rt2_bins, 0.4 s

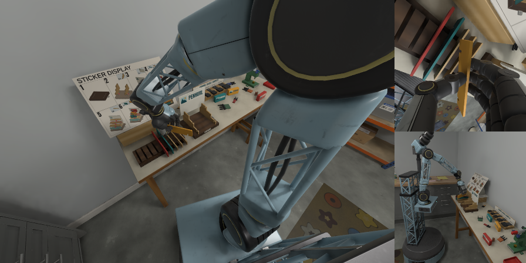R 533 189 986, 30 -19 -93, 78 -51 36, 0, tips 0 1 169, 30 24 179, 0 24 179, -30 24 179. Base. Camera 16 182 1508, 65 -18 -74, -27 -96 0

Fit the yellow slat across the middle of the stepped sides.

0 131 75 131 127 126 192 255 128 128 128 128 128 128 128 128 128 128 128 128 128 128 128
